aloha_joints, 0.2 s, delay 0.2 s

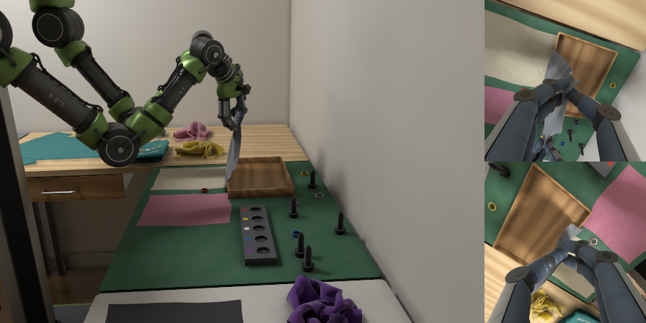R joints -25 35 101 9 -93 166, 617 44 207, 8 0 -100, -74 -67 -6, 0, tips 0 -8 145, 12 3 147, -12 4 146. L joints -6 29 115 -11 -100 -169, 617 191 221, 8 0 -100, 98 20 8, 0, tips 0 5 146, 12 -2 147, -12 -3 147. Torso joints 554. Base. Camera 589 -1149 509, 4 94 -33, 100 -5 -2
[-0.098, 0.503, 2.004, -0.199, -1.740, -2.951, 0.00, 0.000, 0.005, 0.146, 0.012, -0.002, 0.147, -0.012, -0.003, 0.147, -0.440, 0.605, 1.757, 0.158, -1.615, 2.899, 0.00, 0.000, -0.008, 0.145, 0.012, 0.003, 0.147, -0.012, 0.004, 0.146, 0.554, 0.000, 0.000, 0.000]

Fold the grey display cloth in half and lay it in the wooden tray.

[-0.093, 0.520, 1.891, -0.194, -1.666, -2.941, 0.00, 0.000, -0.011, 0.138, 0.012, 0.010, 0.141, -0.012, 0.009, 0.141, -0.421, 0.626, 1.645, 0.162, -1.540, 2.898, 0.00, 0.000, 0.005, 0.139, 0.012, -0.007, 0.142, -0.012, -0.005, 0.142, 0.554, 0.000, 0.000, 0.000]
